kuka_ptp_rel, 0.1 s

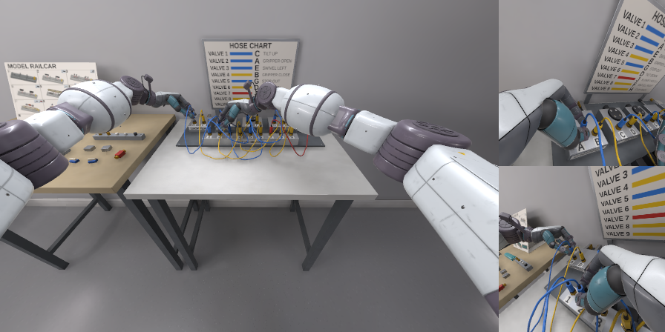R joints 117 22 -82 65 113 -42 24, 928 128 937, -31 68 -66, 92 38 -3, 0, tips 20 45 152, 25 72 154, 8 56 78. L joints 119 34 -80 37 130 -56 -1, 1048 285 940, -7 -74 -67, -100 8 2, 0, tips 23 -43 152, 24 -70 154, 8 -55 79. Torso joints 311. Base. Head 0 40. Camera 254 0 1271, 77 0 -64, 0 -100 0

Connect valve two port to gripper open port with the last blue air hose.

R: PTP_REL {A1 -0.12, A2 -0.04, A3 0.09, A4 -0.21, A5 0.06, A6 -0.08, A7 -0.24}
L: PTP_REL {A1 -0.10, A2 -0.16, A3 0.09, A4 -0.30, A5 0.02, A6 -0.06, A7 -0.20}
